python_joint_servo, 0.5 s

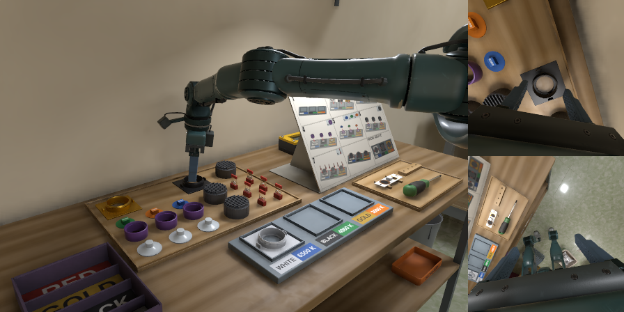R joints 117 36 -92 105 -65 97 -109, 399 -119 312, 0 0 -100, 0 -100 0, 110. L joints 86 74 -110 46 -80 70 -109, 393 701 48, -1 11 -99, 99 15 0, 70. Torso joints 400. Base. Camera -494 521 447, 93 7 -37, 8 -100 1
right.servo_j([2.042, 0.624, -1.608, 1.841, -1.137, 1.696, -1.904])
right.gripper.move(0.110)
left.servo_j([1.504, 1.283, -1.922, 0.810, -1.394, 1.222, -1.897])
left.gripper.move(0.070)
torso.move(0.400)
base.move(0.000, 0.000, 0.000)

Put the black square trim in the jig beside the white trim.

right.servo_j([2.042, 0.624, -1.607, 1.842, -1.137, 1.696, -1.904])
left.servo_j([1.433, 1.264, -1.921, 0.785, -1.352, 1.165, -1.907])
left.gripper.move(0.064)
